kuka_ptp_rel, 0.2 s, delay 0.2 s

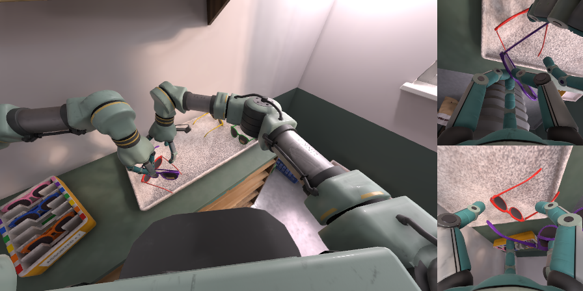R joints 84 -6 -86 67 -112 90 57, 491 188 138, -11 32 -94, -97 19 17, 95, tips 0 -56 147, 48 28 147, -48 28 146. L joints 96 48 -95 129 -120 106 30, 386 202 170, 0 0 -100, 95 -30 0, 2, tips 0 11 147, 7 -4 145, -6 -5 145. Torso joints 428. Base. Camera 104 -4 600, 65 -7 -76, -10 -99 0

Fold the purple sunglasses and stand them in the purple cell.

R: PTP_REL {A1 -0.45, A2 5.49, A3 0.09, A4 10.67, A5 -1.42, A6 -0.09, A7 5.39}
R: GRIP(95.8)
L: PTP_REL {A1 -0.01, A2 0.15, A3 0.00, A4 0.04, A5 0.00, A6 -0.05, A7 -0.08}
L: GRIP(1.4)
